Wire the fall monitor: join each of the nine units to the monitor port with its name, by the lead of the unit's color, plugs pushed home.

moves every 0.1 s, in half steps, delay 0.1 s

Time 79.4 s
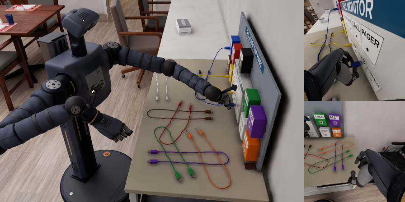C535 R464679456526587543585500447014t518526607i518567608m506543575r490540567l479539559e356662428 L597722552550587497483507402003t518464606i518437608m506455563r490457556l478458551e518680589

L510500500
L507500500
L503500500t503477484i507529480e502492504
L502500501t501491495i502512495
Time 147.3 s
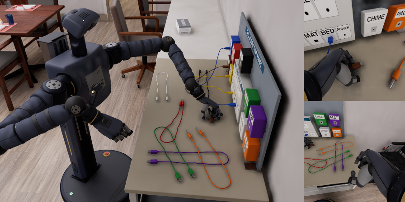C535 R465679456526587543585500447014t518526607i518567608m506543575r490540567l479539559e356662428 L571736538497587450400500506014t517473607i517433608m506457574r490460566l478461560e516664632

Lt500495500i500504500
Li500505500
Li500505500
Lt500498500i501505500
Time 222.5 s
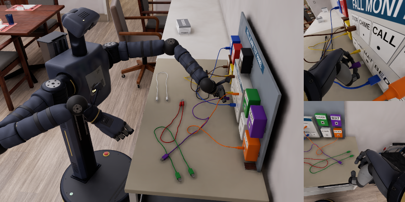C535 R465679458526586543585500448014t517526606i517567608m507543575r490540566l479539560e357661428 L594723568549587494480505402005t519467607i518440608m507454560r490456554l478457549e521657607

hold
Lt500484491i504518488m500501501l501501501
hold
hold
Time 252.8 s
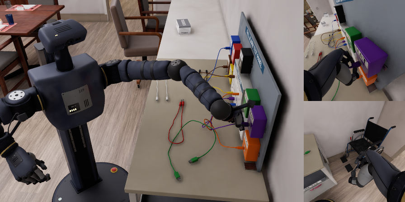C535 R405679407543586526552500415014t517526606i517567608m507543575r490540566l479539560e295661429 L587689471547588496479507403005t518465607i518435608m506455562r490457556l478458551e523647519

L496500502
L488500503500496497500
L478500506498490496500
L475502506498488496500t500503500i500502500m500501505r500502503l500501501
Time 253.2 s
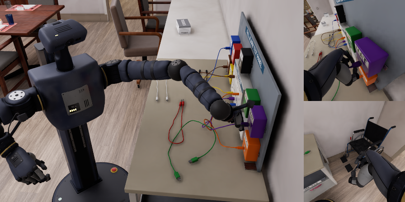C535 R405679407543586526552500415014t517526606i517567608m507543575r490540566l479539560e295661429 L586689471548588496480507402007t518466607i518434608m506455562r490457556l478458551e523647520

L478502506500490497500m500501506r500502506l501502505
L488502503501494498500i500502500m500500506r500501505l500502504
Lm500500506r500500503l501502506
Lm500500505r500500502
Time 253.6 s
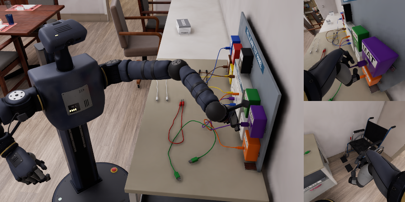C535 R405679407543586526552500415014t517526606i517567608m507543575r490540566l479539560e295661429 L582689473550586499487507401008t518469607i518436608m506456568r490459561l478460554e524647521

Lt499496500i500504500m500501505r500501505l501500504
Lt500495500i501505500
Li501505500
Li501505500
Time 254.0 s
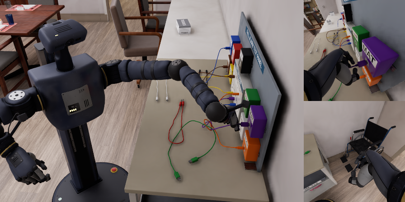C535 R405679407543586526552500415014t517526606i517567608m507543575r490540566l479539560e295661429 L582689473550586499487507401003t517466607i518439608m506457574r490460565l479461559e524647520

Li501505500
Lt499499500i500505500
Lt499498499i500505499
Lt500497500i501506499
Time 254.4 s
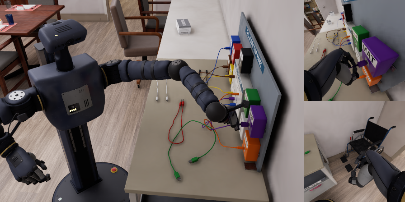C535 R405679407543586526552500415014t517526606i517567608m507543575r490540566l479539560e295661429 L582689473550586499487507401000t518464607i519445609m506457575r490460566l479461560e524647520

Lt500497500
L504500498t500496500i500500499
L511500498t500495499
L514502498t501494496i501507495m500500499
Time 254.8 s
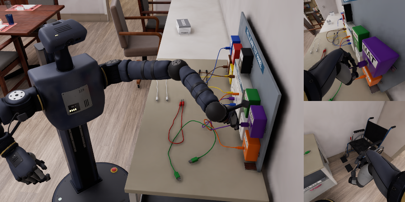C535 R405679407543586526552500415014t517526606i517567608m507543575r490540566l479539560e295661429 L582689473550586499487507401000t517462607i519447609m506457575r490460566l479461560e524647520

L516502499m500500498r500499498l500500499
L517504500t503495496i502510495m500500497l500500498
L518504499t504493497r500500497
L518506499i501511494m500500498r500500498l501500498
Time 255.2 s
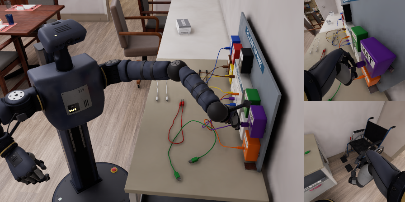C535 R405679407543586526552500415014t517526606i517567608m507543575r490540566l479539560e295661429 L584689472550586499487507401000t515462606i520445609m506457573r490460565l478460559e523647519

L518504496t503492496
L522506497
L526506495t502490495i499513492m500500499r500499499l500500499
L528506496
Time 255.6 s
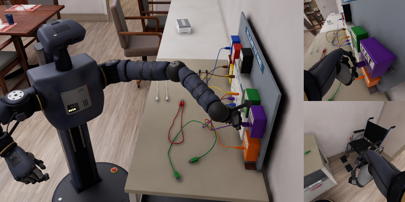C535 R404679407543586526552499415014t517526606i517567608m507543575r490540566l479539560e295661429 L584689473550587500487507401000t516462606i522445609m506457571r490460563l479460557e523648518

hold
Lt505489495i502514492m500500499
hold
L520508497t505488494i503515491r500500499e496496495
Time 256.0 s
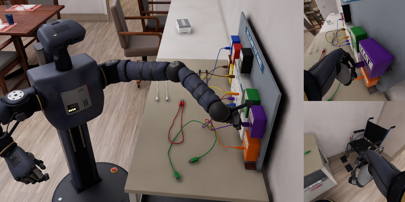C535 R404679407543586526552499415014t517526606i517567608m507543575r490540566l479539560e295661429 L585689472551586500487507401000t514461605i519445609m506457570r490459562l479460556e523648518

L511504498e498492499
L503500500t505487494l500500499
L500500500502500501500t505492496i502510493m500500501r500500501l501500500
Lt504502501i500499497m500500502r500500502l500500502
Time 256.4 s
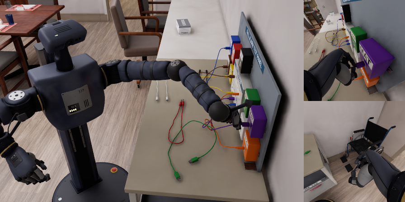C535 R405679407543586526552500415014t517526606i517567608m507543575r490540566l479539560e295661429 L585689473551586500487507401000t514461606i519446609m506457569r490459561l478460556e523646518

Lt504508502i499491499m500500505r500502503l500501504
Lt503510502i499490499m500500502r500501503
Lm500500502r500500502
Lt500503499
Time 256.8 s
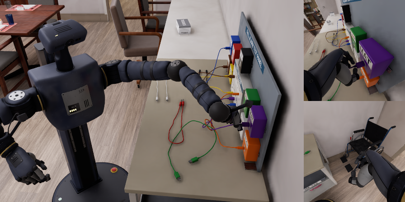C535 R405679406543586526552500415014t517526606i517567608m507543575r490540566l479539560e295661429 L585689472550586500487508401007t518469607i518437608m506457573r490460565l478461559e523646518

Lr500500501
L496494502r500500501
L476474502
L456450502
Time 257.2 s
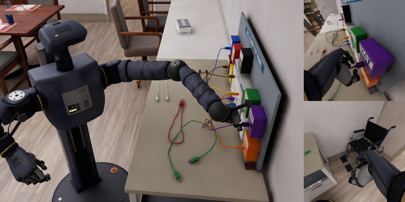C535 R405679406543586526552500415014t517526606i517567608m507543575r490540566l479539560e295661429 L584688473550586500487508401010t518471606i518435607m506457574r490460566l478461560e523646518

L438432503e490436523
L435430504e478414516
L458454503e481440508
L486486502e492478501
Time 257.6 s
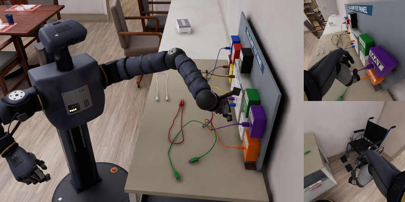C535 R405679407543586526552500415014t517526606i517567608m507543575r490540566l479539560e295661429 L572674473551586500487507401010t518471606i518435607m506457574r490460566l478461560e521634523

hold
hold
hold
hold
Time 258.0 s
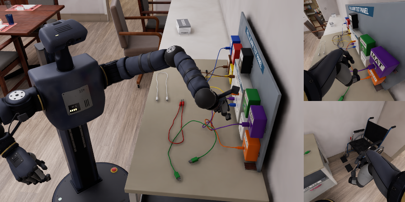C535 R405679407543586526552500415014t517526606i517567608m507543575r490540566l479539560e295661429 L572674473550586500487508401010t518471606i518435607m506457574r490460566l478461560e520631523

L497498500
L499498502
hold
hold
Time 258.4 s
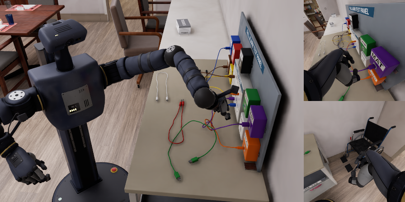C535 R405679406543586526552500415014t517526606i517567608m507543575r490540566l479539560e295661429 L571674473550586500487508401010t518471606i518435607m506457574r490460566l478461560e520631523

hold
B500500505
B500500517
B500500534
R503500502 L504502505 B500500550
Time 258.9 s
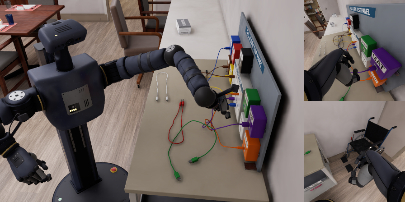C535 R407679407543586527554500416014t517526606i517567608m507543575r490540566l479539560e297661428 L572674477550586501489508401010t518471606i518435607m506457574r490460566l478461560e520631525

R505498504 B500500561
L502500504 B500500566
R502500501 B500500565
B500500558
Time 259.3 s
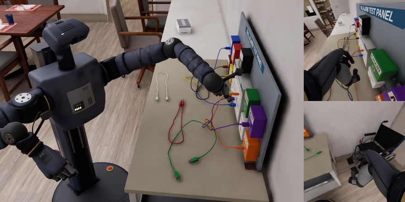C535 R429679412537586534567500426014t517526606i517567608m507543575r490540566l479539560e316661413 L579674509549586510506508400010t518471606i518435607m506457574r490460566l478461560e519631548

R498500499 B500500545
B500500529
L498498496 B500500512
R495500496 L498498493
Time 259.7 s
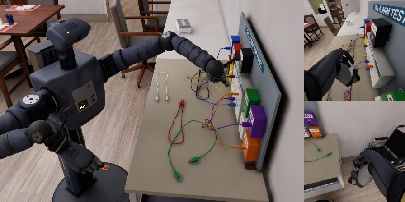C535 R446679418532587539577500436014t517526606i517567608m507543575r490540566l479539560e334661403 L580674536547586516520507402010t518471606i518435607m506457574r490460566l478461560e516631566

hold
hold
hold
hold
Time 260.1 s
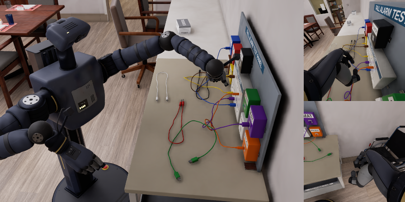C535 R445679418532586539577500437014t517526606i517567608m507543575r490540566l479539560e334661403 L580674535548586517520508402010t518471606i518435607m506457574r490460566l478461560e515631566

L489504484500518500500t499503500i499497500
L476508465498538499500
L471508456498548499500i500498500
L470510453498554499500
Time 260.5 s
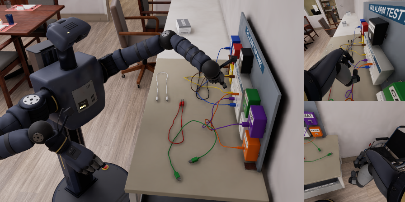C535 R446679418532586539577500437014t517526606i517567608m507543575r490540566l479539560e334661403 L578675531550586510507507400013t517473606i517433608m506457574r490460566l478461560e515630569

L470512450499556502500e494490535
L468512449499556502500e493490532
L468512449497556500500e495496534
L470512450497556500500e496504535
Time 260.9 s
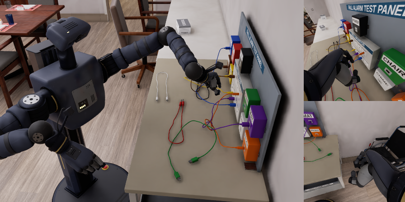C535 R446679418532586539577500437014t517526606i517567608m507543575r490540566l479539560e334660403 L571677520549586488466507406014t517474606i517433608m506457574r490460566l478461560e514628576

L470512450499556502500e497506530
L470512450499556502500e497508530
L471512448497556500500e498510529
L473512450497556500500e498512529
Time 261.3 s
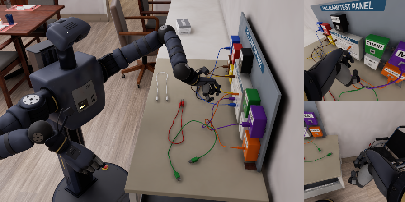C535 R446679418532586539577500437014t517526606i517567608m507543575r490540566l479539560e334660403 L564680508539586468431505428014t517474606i517433608m506457574r490460566l478461560e513629583

L473512450499556502500
L474512448499556502500
L475512446499556502500
L472512447499556502500e502514511
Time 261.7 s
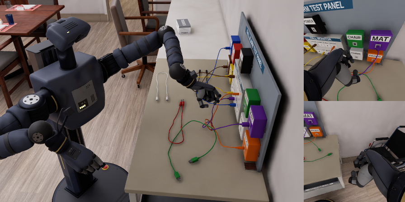C535 R446679418532586539577500437014t517526606i517567608m507543575r490540566l479539560e334660403 L558682496522586454407504463014t517474606i517433608m506457574r490460566l478461560e513633588

L472514447499556502500e502512507
L475516446499556502500e504514501
L477522448499556502500e506516495
L477528450499556502500e508516489
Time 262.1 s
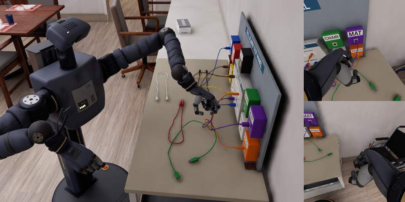C535 R445679418532586539577500437014t517526606i517567608m507543575r490540566l479539560e334661403 L551685484501586449400503504014t517474606i517433608m506457574r490460566l478461560e514635589

L479534452499556502500
L482542457500556503500
L486550465500554503500
L492554471499552502500
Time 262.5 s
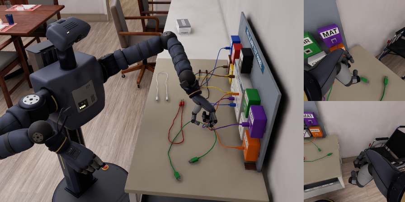C535 R446679418532586539577500437014t517526606i517567608m507543575r490540566l479539560e334661403 L545693474479586454411502545014t517474606i517433608m506457574r490460566l478461560e516640585

L494560478499554502500e520582473
L496562485500556500500e518594469
L498566489500556500500e514590458
L498564489500556500500e507578448
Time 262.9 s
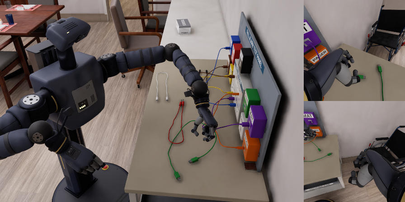C535 R446679418532586539577500437014t517526606i517567608m507543575r490540566l479539560e334661403 L543705469461586466436501577014t517474606i517433608m506457574r490460566l478461560e520655579

L497560490500554500500e503564435
L497554490500548500500e498548436
L498550496500532500500
L498546499501516498500
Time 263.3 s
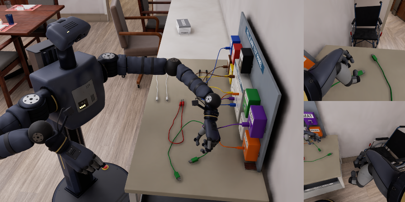C535 R446679418532586539577500437014t517526606i517567608m507543575r490540566l479539560e334660403 L542718467450585484470500595014t517474606i517433608m506457574r490460566l478461560e521669566

L500530500501506498500
L500516500500504500500
L502506501
L500504500
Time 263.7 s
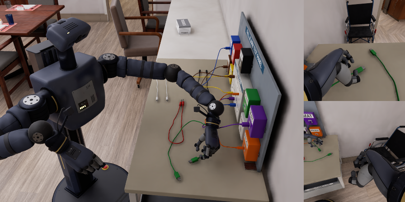C535 R446679418532586539577500437014t517526606i517567608m507543575r490540566l479539560e334661403 L542725467449585489478500598014t517474606i517433608m506457574r490460566l478461560e520674562

hold
hold
L500498500
hold
hold
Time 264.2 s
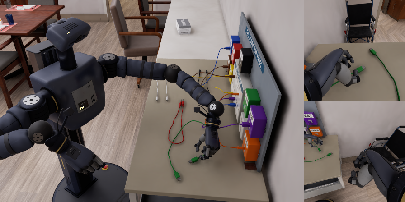C535 R446679418532586539577500437014t517526606i517567608m507543575r490540566l479539560e334661403 L542726467449585489478500598014t517474606i517433608m506457574r490460566l478461560e520674562

hold
L500500500
L502502501
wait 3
L494506501502490491500
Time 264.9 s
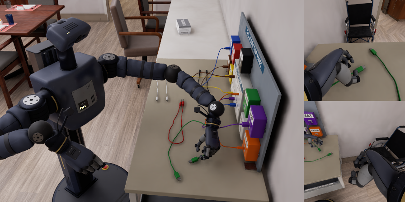C535 R446679418532586539577500437014t517526606i517567608m507543575r490540566l479539560e334661403 L543726467449585489478500598014t517474606i517433608m506457574r490460566l478461560e520674562

L488514503505480484500
L485518506507476480500
L489520504506476482500
L493522502504484488500e501478516
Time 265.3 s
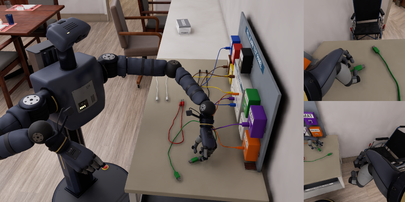C535 R446679418532586539577500437014t517526606i517567608m507543575r490540566l479539560e334661403 L541729468461591486465500594014t517474606i517433608m506457574r490460566l478461560e521671568

L496522499502492494500e500490503
L500520500e500500497
L499518502
L500510500
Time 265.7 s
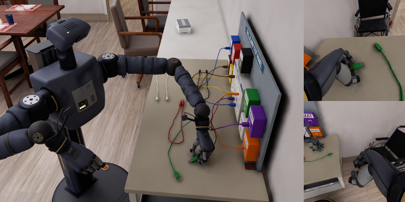C535 R446679418532586539577500437014t517526606i517567608m507543575r490540566l479539560e334661403 L540734468466593485459500591014t517474606i517433608m506457574r490460566l478461560e521669570

hold
L500500500
Lt501496500i500504500
Lt501495500
Li500505500
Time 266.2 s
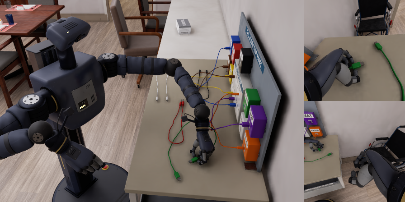C535 R446679418532586539577500437014t517526606i517567608m507543575r490540566l479539560e334660403 L540735468466593485459500591013t517473606i517433608m506457574r490460566l478461560e521669570

Li501505500
Lt500499500i501505500
Lt500498500i501505500
Lt500496498i501506497r500500499
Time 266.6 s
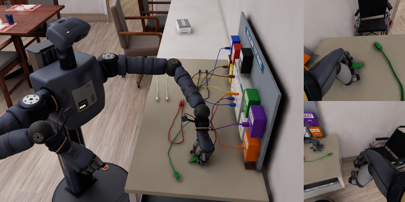C535 R446679418532586539577500437014t517526606i517567608m507543575r490540566l479539560e334660403 L540735468466593485459500591006t518469606i518439608m506457574r490460566l478461560e521669570

Lt502482490i503517488m500500498r500500497l501499498
Lt504471480i506526478m500500497
Lt505469477i507528474m500500497r500500497l501499497
Lt505467476i507531473m500500497r500500497
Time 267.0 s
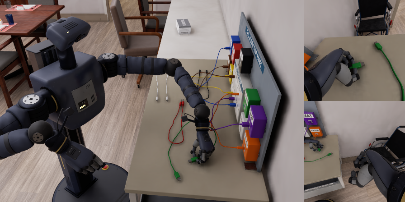C535 R446679418532586539577500437014t517526606i517567608m507543575r490540566l479539560e334660403 L540735468466593485459500591004t518468606i519440608m506457572r490460564l479461558e521669570

L500494500t504467475m500500497r500500497l501500498
L500486500t503469475i508532472m500500497r500500497l500500498
L500478500m500500497r500500497l500500498
L500468500
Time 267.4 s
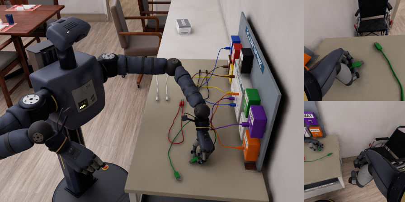C535 R446679418532586539577500437014t517526606i517567608m507543575r490540566l479539560e334660403 L540734468466593485459500591003t519465607i518437608m506457568r490460560l479460555e521669570

L500454500i509534471m500500497r500499498l500499498
L500440500
L500432500
Re500502500 L499434502m500499498r500499498l500499498e501464506
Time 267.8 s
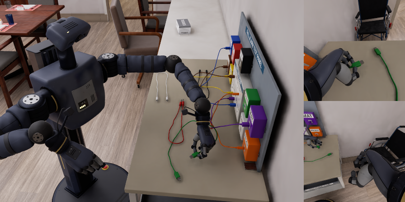C535 R446679418532586539577500437014t517526606i517567608m507543575r490540566l479539560e334660403 L540724468466593485459500591002t519464606i518437608m506457565r490459558l478459553e521664571

L499458502
L500484500
Lm500499500r499498499
hold
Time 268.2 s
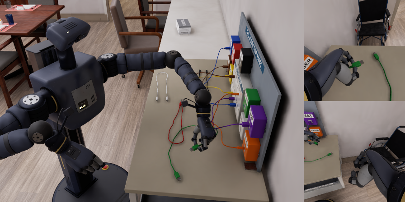C535 R445679418532586539577500437014t517526606i517567608m507543575r490540566l479539560e334660403 L540715468466593485459500591003t519464606i518437608m506456563r490458556l478458551e521659572

hold
hold
hold
hold
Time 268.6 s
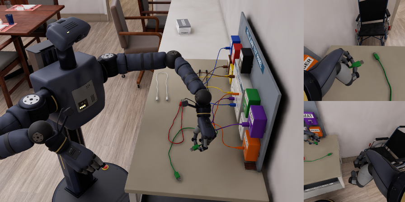C535 R446679418532586539577500437014t517526606i517567608m507543575r490540566l479539560e334660403 L540715468466593485459500591003t519464606i518437608m506455563r490457556l478458551e521659572

hold
hold
hold
L500468500
L500436500500498500500
